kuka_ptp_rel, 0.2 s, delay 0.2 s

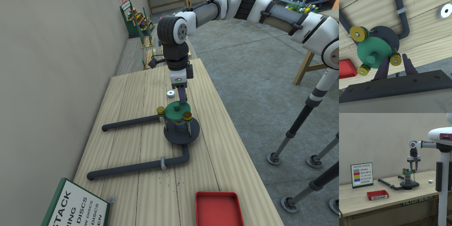R joints 39 109 -85 94 110 -93 52, 751 93 177, 0 0 -100, 8 -100 0, 37. Torso joints 568. Base. Camera 673 526 534, 23 -68 -70, -97 -14 -19

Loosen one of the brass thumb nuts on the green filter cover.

PTP_REL {A1 0.27, A2 -0.35, A3 0.31, A4 0.18, A5 -0.10, A6 -0.01, A7 23.14}
SET_torso({t1 0.9})
